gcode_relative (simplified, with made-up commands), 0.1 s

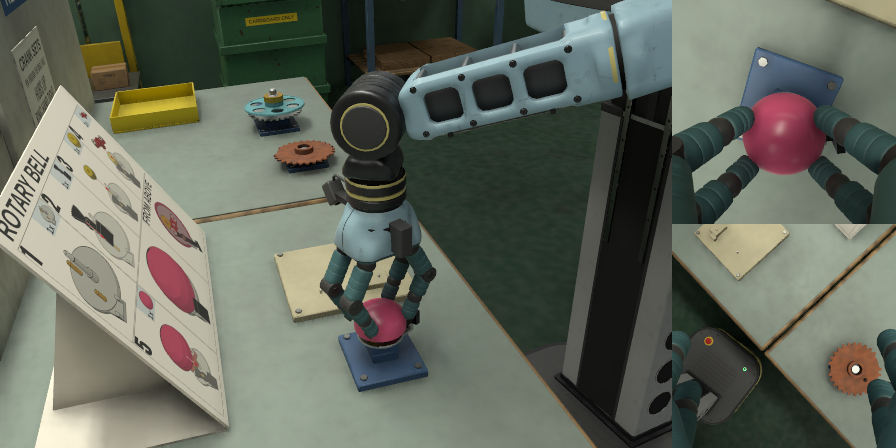R 358 -218 336, 34 27 -90, 62 -79 0, 112, tips 19 -66 131, 19 66 131, -19 66 131, -19 -66 131. L 549 212 72, 0 0 -100, -99 -16 0, 35, tips 19 26 131, 19 -26 131, -19 -25 131, -19 25 131. Base. Camera 782 702 480, -32 -82 -48, -92 39 -6

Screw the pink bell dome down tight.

T2 G91 G1 X0.0 Y0.0 Z0.0 A0.0 B-0.1 C-1.5 S20.2
